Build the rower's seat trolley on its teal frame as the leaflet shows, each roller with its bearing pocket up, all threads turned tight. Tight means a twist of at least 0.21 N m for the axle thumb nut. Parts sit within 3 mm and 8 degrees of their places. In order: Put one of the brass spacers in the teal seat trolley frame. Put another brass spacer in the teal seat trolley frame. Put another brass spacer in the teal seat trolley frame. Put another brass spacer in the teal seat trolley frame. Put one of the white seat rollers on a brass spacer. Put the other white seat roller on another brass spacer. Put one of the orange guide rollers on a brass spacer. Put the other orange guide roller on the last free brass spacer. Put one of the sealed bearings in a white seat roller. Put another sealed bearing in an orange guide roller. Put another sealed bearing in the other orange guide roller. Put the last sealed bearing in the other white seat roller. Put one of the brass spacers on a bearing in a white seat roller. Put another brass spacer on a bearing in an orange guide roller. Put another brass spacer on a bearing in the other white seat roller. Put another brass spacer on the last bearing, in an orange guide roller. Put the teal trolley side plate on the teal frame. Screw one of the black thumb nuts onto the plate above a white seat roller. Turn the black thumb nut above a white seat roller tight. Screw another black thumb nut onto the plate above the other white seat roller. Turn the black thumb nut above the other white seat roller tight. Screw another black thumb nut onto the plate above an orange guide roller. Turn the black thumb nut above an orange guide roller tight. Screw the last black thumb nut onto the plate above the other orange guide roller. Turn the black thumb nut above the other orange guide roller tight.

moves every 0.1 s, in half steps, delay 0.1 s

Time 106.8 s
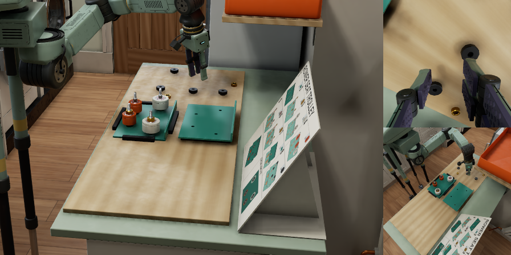C525 R510678735517597518449494586037e425638772

R569520579507534490500
R569522579507534490500
R566520576507532490500
R561526564505528491500
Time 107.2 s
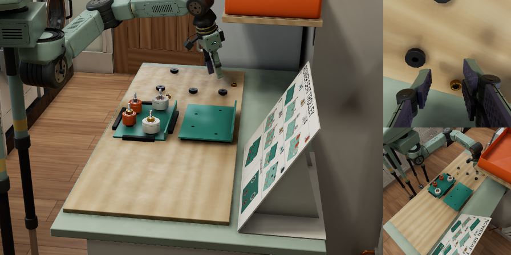C525 R525683751527595517472491596037e426644774

R553530546504522493500
R536524526503512495500
R519514508
hold
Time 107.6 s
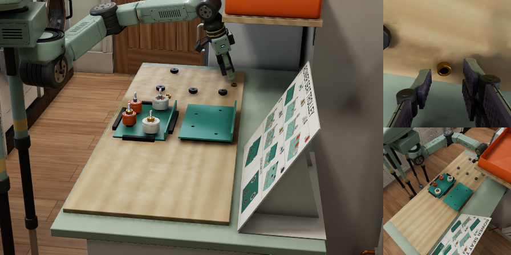C525 R533687758531594515481491598037e428648773

hold
hold
R512514502
R523528503498502499500
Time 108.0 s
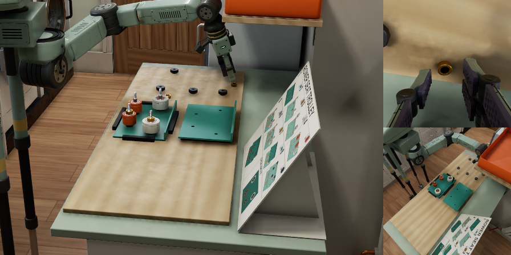C525 R534689758532594515481491598037e429649773

R523530503
R519522503
R511510501
R504504500500500500473
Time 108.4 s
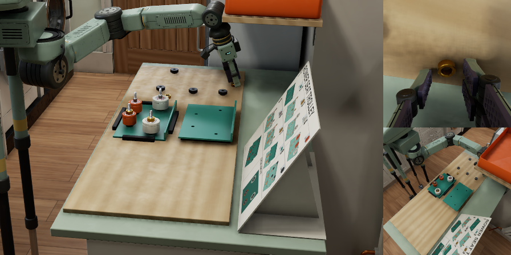C525 R538693759532594514482492598037e432651772

hold
R500502500
hold
hold
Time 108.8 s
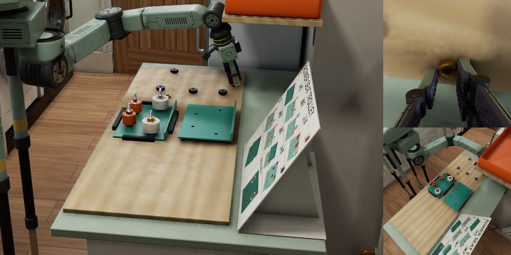C525 R538694759532594514482492598021e432651772

hold
R481478497
R460456490
R442446472
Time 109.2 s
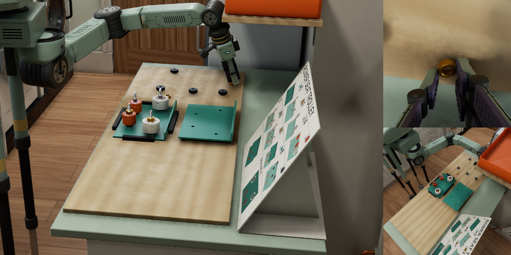C525 R534689758532594514482491598020e429649773

R431450450500498500500
R427462432
R430474422e474486507
R428478417
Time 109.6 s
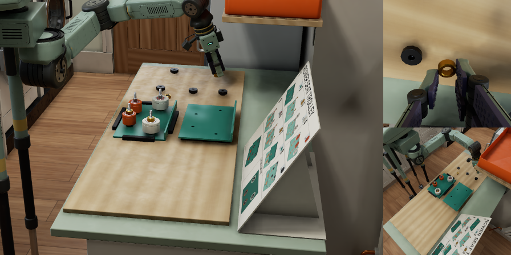C525 R519681745533593515481491598020e420644776

R428480417499498502500
R430480418
R429480415
R428480417
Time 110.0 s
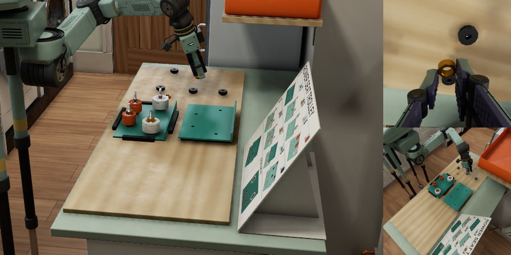C525 R503676727533593516480491598020e417639776

R428480417499498502500
R428482417
R432484419
R440490430
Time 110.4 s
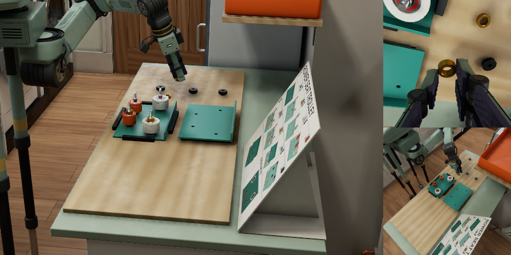C525 R487672709533593516479491597020e417632773

R451498443
R469506464499498502500
R488508485
R498506495
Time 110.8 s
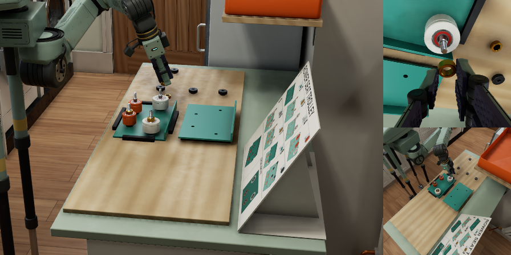C525 R480673701532593516478491597020e420628771

hold
hold
hold
R492510498499502502500
R483522498
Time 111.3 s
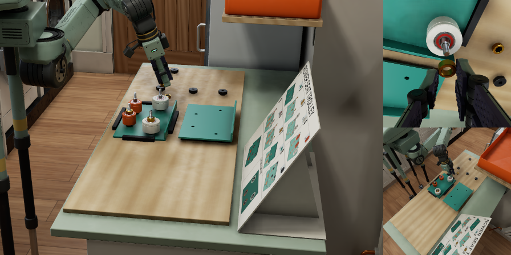C525 R480673701532593516478491597020e420629771

R485530499
R494532499
R500532500
R500528500
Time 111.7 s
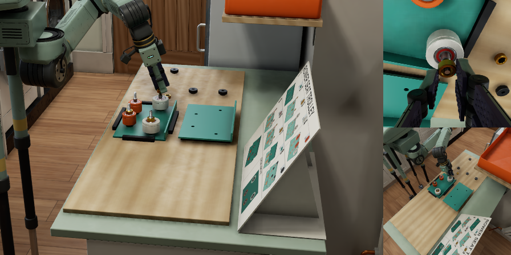C525 R478680701531594515479491597020e420632772

R500516500
hold
hold
R500500500500500500510
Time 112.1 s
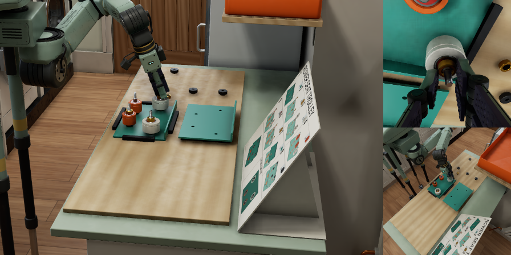C525 R478682701532594515479491597020e420632772

R500500500500500500509
hold
hold
R500496500
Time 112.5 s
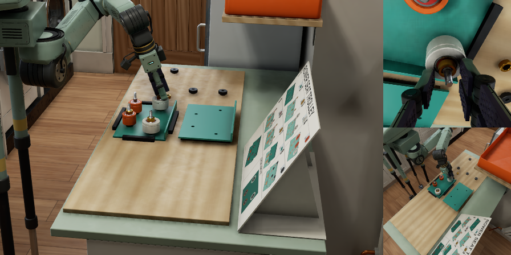C525 R478682700532594515479491597029e420632772

R500474500
R501450503500498500508
R501442519497490505500
R505452539493480512500
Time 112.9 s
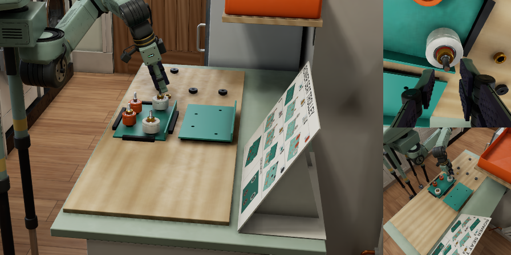C525 R478674702530594516476491597034e418630772

R508484565488468519500
R511516583484458521500
R510544584482454522500
R510562575480454521500
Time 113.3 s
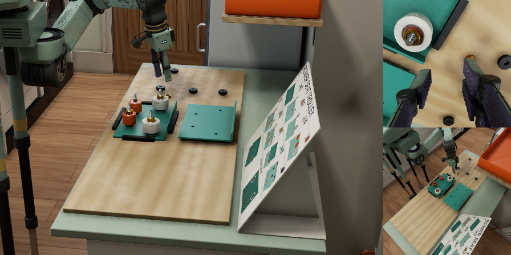C525 R480676718511599510450497587037e412634775

R508568561483458516500
R506564548485466512500
R503540524493482505500
R500522509497494501500
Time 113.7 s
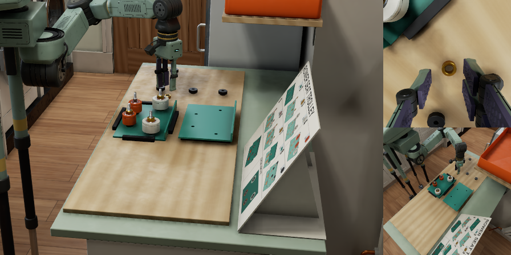C525 R482688729500600500431500572037e408643779

hold
hold
hold
hold
R501512498
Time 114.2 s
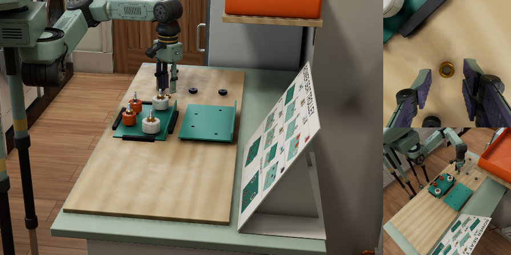C525 R481689729500600500431500572037e408644779

R501524498
R503526499
R500520500500498500473
R498512499
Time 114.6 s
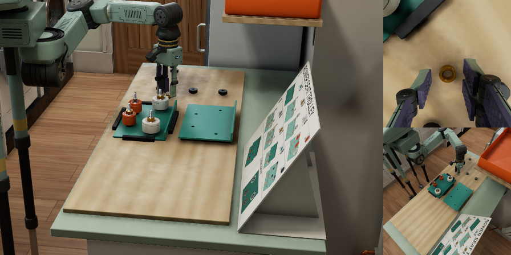C525 R482694728500600500431500572037e408646779

R500506500
hold
hold
hold
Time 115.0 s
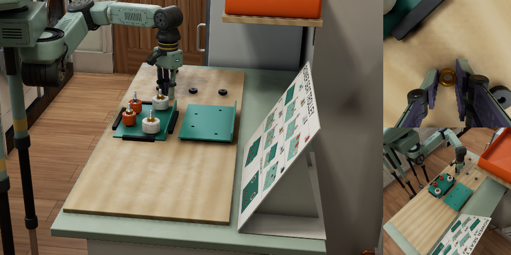C525 R482695728500600500430500572020e408646780

R497478496
R492454489
R482438470
R471436453
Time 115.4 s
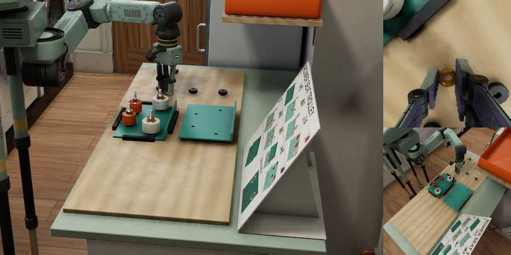C525 R480688727501600500430500572019e408642779

R461440441
R458448435e507454483
R454454428
R453464426
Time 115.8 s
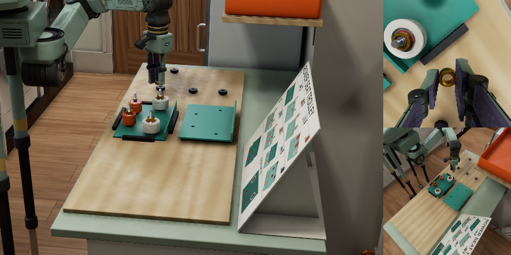C525 R472676713501600501430500572019e409632775

R450480424499500502500
R451492426
R458500437
R471504453e512478486
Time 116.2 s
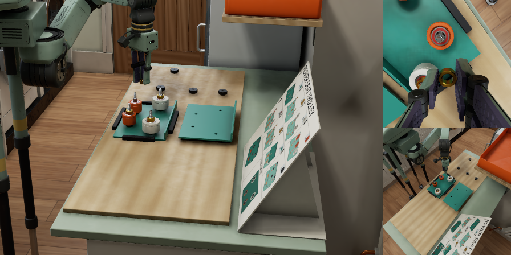C525 R461672697501600501431500572019e413625771

R484508475
R494508490
hold
hold
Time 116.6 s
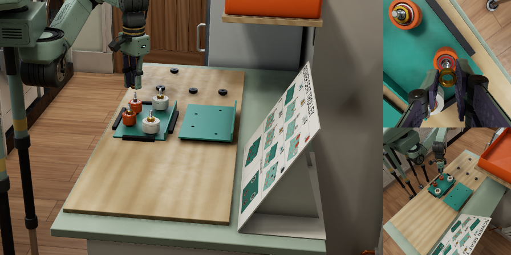C525 R458673693500600500430500572019e414624770

hold
R500516500
R503532499e518528509
R503536499e527544512
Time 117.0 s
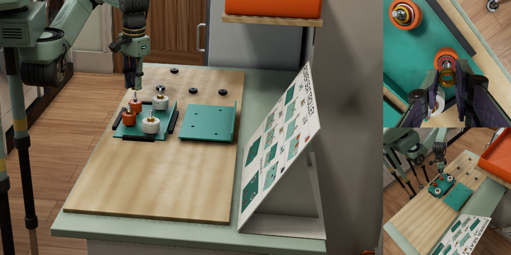C525 R458676693500600500430500572019e416627771

R500532500e519536510
R498528499
R500524500
R500516500
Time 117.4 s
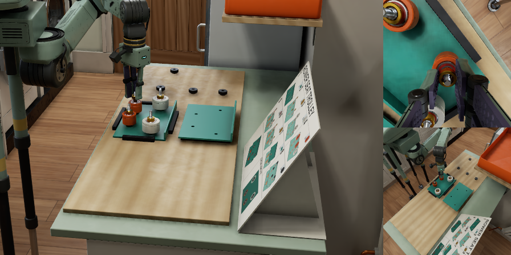C525 R458682692500600500430500572019e418632773

hold
hold
R500500500500500500510
hold
